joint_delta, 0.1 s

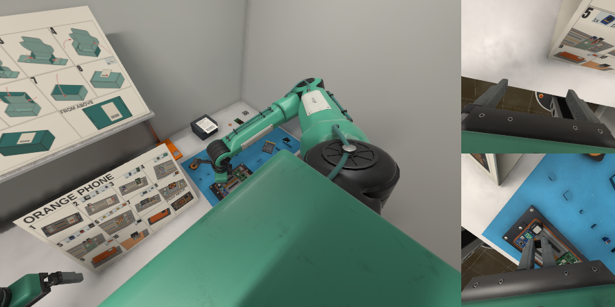R joints 68 57 -104 131 59 -75 27, 368 -230 61, 0 0 -100, 79 -61 0, 13. L joints 21 71 -35 137 69 -94 56, 365 333 154, 0 0 -100, 2 -100 0, 110. Torso joints 707. Base. Head -42 53. Camera 109 -49 688, 44 -40 -80, -67 -75 0

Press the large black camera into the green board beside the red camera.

R491560511494507520613487 L500499499499498500500500 T501 B500500500
